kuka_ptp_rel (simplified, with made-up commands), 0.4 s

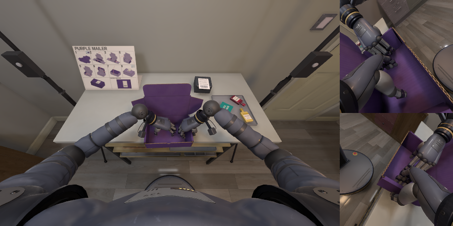R joints 29 35 -46 108 69 -83 -41, 390 -106 321, -10 -14 -99, -4 99 -14, 29, tips 16 29 124, 21 73 125, 4 73 126, -12 75 121, -28 70 109. L joints 31 30 -53 104 -113 69 141, 404 30 311, -4 -2 -100, 0 100 -2, 79, tips 14 2 124, 21 -91 126, 3 -92 124, -12 -94 121, -28 -95 107. Torso joints 743. Base. Head 0 54. Camera 120 1 919, 58 0 -81, 0 -100 0

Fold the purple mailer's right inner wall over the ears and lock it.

R: PTP_REL {A1 -2.54, A2 1.81, A3 3.06, A4 -0.70, A5 5.10, A6 3.32, A7 -5.05}
R: GRIP(13.0)
R: SET_thumb({thumb_x 0.2, thumb_y 1.3, thumb_z -1.0})
R: SET_middle({middle_x 0.0, middle_y -1.0, middle_z -1.0})
L: PTP_REL {A1 -0.03, A2 0.05, A3 0.02, A4 0.07, A5 0.00, A6 -0.01, A7 0.01}
L: GRIP(64.4)
L: SET_thumb({thumb_x 0.0, thumb_y 1.0, thumb_z 0.0})
L: SET_index({index_x 0.0, index_y -1.4, index_z 0.0})
